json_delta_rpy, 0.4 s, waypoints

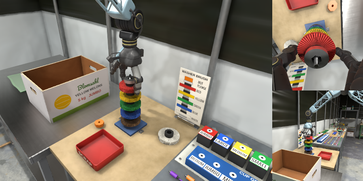R 803 265 242, 0 2 -100, 0 100 2, 94, tips 0 -62 176, 30 123 158, 0 55 178, -30 123 158. Camera 441 -408 664, 43 74 -51, 86 -51 0

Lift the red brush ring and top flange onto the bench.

{"arm": {"position": {"x": 0.1, "y": 0.9, "z": 6.7}, "rotation": {"roll": 0.1, "pitch": -0.1, "yaw": 0.1}, "grip": 0.50, "thumb": {"thumb_x": 0.0, "thumb_y": 26.7, "thumb_z": -1.9}, "index": {"index_x": 0.0, "index_y": -12.8, "index_z": 10.1}, "middle": {"middle_x": 0.0, "middle_y": -33.3, "middle_z": -5.1}, "ring": {"ring_x": 0.0, "ring_y": -12.3, "ring_z": 9.8}}}
